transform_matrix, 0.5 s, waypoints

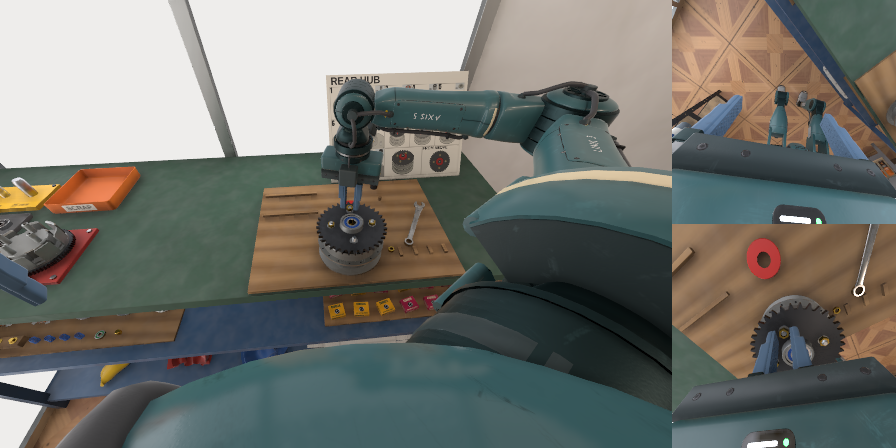R 399 -327 123, 0 0 -100, -78 -62 0, 18. L 377 177 261, 0 0 -100, 0 -100 0, 110. Base. Head -38 47. Camera 92 -49 490, 54 -42 -73, -61 -79 0
right matrix: 0.625 -0.781 0.000 0.399 -0.781 -0.625 -0.002 -0.327 0.002 0.001 -1.000 0.123; gripper: 0.018
left matrix: 1.000 0.001 0.000 0.377 0.001 -1.000 0.000 0.177 0.000 0.000 -1.000 0.261; gripper: 0.110
base: 0.000 0.000 0.000
head: -0.662 0.814

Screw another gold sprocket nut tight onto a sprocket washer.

right matrix: 0.995 -0.101 0.003 0.399 -0.101 -0.995 0.000 -0.327 0.003 0.000 -1.000 0.116
left matrix: 1.000 0.002 0.000 0.377 0.002 -1.000 0.001 0.176 0.000 -0.001 -1.000 0.261
head: -0.659 0.813
